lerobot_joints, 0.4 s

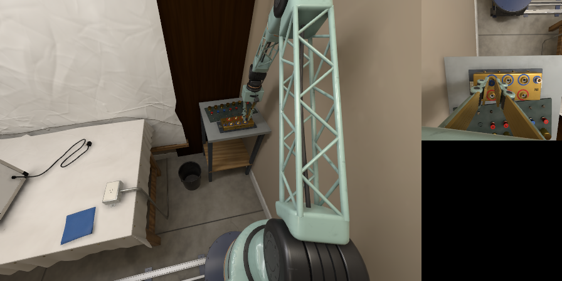R joints 17 54 92 0 33 -8, 845 -244 100, 0 0 -100, 16 99 0, 18. Torso joints 254. Camera 55 194 859, 63 -13 -77, -20 -98 0
{"j1.pos": 16.7, "j2.pos": 54.2, "j3.pos": 92.2, "j4.pos": 0.2, "j5.pos": 33.4, "j6.pos": -7.8, "grip.pos": 10, "t1.pos": 253.8}

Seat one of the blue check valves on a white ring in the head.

{"j1.pos": 16.7, "j2.pos": 54.8, "j3.pos": 92.3, "j4.pos": 0.2, "j5.pos": 32.6, "j6.pos": -7.7, "grip.pos": 7, "t1.pos": 253.9}
